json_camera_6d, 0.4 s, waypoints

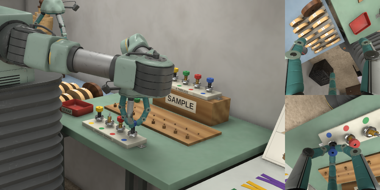R -32 86 1361, -4 96 29, 18 -28 94, 17, tips 0 -15 146, 14 8 145, -15 9 145. L -356 -236 1709, -4 95 30, 67 25 -70, 142, tips 0 82 147, 71 -41 147, -71 -41 147. Base. Camera 559, 4 -95 -30
{"right": {"position": [-0.032, 0.086, 1.361], "rotation": [-0.982, -0.096, 0.163, 0.184, -0.279, 0.943], "gripper": 0.017, "thumb": [0.000, -0.015, 0.146], "index": [0.014, 0.008, 0.145], "middle": [-0.015, 0.009, 0.145]}, "left": {"position": [-0.356, -0.236, 1.709], "rotation": [0.745, -0.169, 0.646, 0.666, 0.249, -0.703], "gripper": 0.142, "thumb": [0.000, 0.082, 0.147], "index": [0.071, -0.041, 0.147], "middle": [-0.071, -0.041, 0.147]}, "base": [0.000, 0.000, 0.000]}

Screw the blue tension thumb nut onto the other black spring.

{"right": {"position": [-0.030, 0.087, 1.363], "rotation": [-0.918, -0.157, 0.364, 0.394, -0.258, 0.882], "gripper": 0.002, "thumb": [-0.001, 0.004, 0.135], "index": [-0.014, -0.003, 0.128], "middle": [0.011, -0.008, 0.126]}, "left": {"position": [-0.356, -0.236, 1.709], "rotation": [0.745, -0.168, 0.646, 0.666, 0.249, -0.703], "gripper": 0.142, "thumb": [0.000, 0.082, 0.147], "index": [0.071, -0.041, 0.147], "middle": [-0.071, -0.041, 0.147]}, "base": [0.000, 0.000, 0.000]}
